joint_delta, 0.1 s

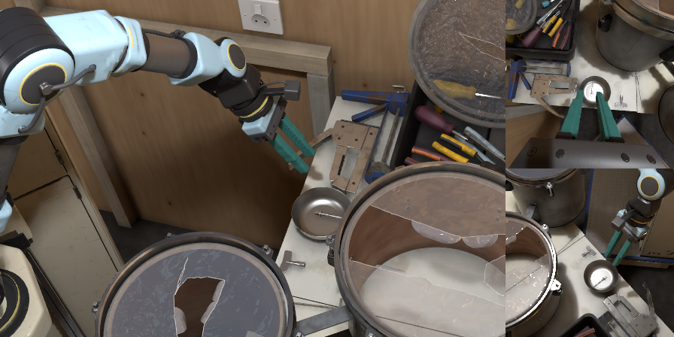R joints 5 28 18 110 123 -37 101, 735 -126 164, 37 -32 -87, -71 -70 -5, 24. Torso joints 603. Camera 403 -951 1294, 17 59 -79, 89 -43 -13

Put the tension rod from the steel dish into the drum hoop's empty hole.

R507549496483503505496500
